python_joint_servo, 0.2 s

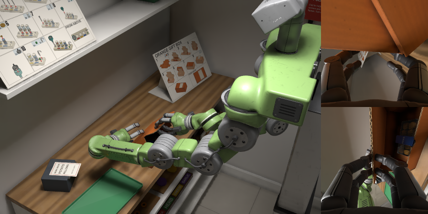R joints -47 -52 69 94 -24 -79 -108, 475 -20 1054, 89 -2 -46, -46 1 -89, 0, tips 19 -6 146, 18 6 145, -18 6 146, -18 -6 146. L joints 2 30 31 18 104 -112 -102, 606 -12 966, -6 -93 -36, 61 25 -75, 62, tips 19 39 146, 18 -39 147, -18 -39 146, -18 39 146. Torso joints 763. Base. Camera -94 1002 1961, 40 -72 -57, -87 -48 0
right.servo_j([-0.819, -0.912, 1.210, 1.634, -0.411, -1.380, -1.891])
right.gripper.move(0.000)
right.move_thumb(0.019, -0.006, 0.146)
right.move_index(0.018, 0.006, 0.145)
right.move_middle(-0.018, 0.006, 0.146)
right.move_ring(-0.018, -0.006, 0.146)
left.servo_j([0.043, 0.523, 0.535, 0.321, 1.822, -1.958, -1.783])
left.gripper.move(0.062)
left.move_thumb(0.019, 0.039, 0.146)
left.move_index(0.018, -0.039, 0.147)
left.move_middle(-0.018, -0.039, 0.146)
left.move_ring(-0.018, 0.039, 0.146)
torso.move(0.763)
base.move(0.000, 0.000, 0.000)

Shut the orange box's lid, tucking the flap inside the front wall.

right.servo_j([-0.893, -0.889, 1.034, 1.646, -0.776, -1.208, -1.688])
right.move_thumb(0.019, 0.023, 0.126)
right.move_index(0.018, -0.031, 0.117)
right.move_middle(-0.018, -0.035, 0.115)
right.move_ring(-0.018, 0.035, 0.115)
left.servo_j([0.043, 0.526, 0.532, 0.320, 1.822, -1.957, -1.785])
left.move_index(0.018, -0.038, 0.146)
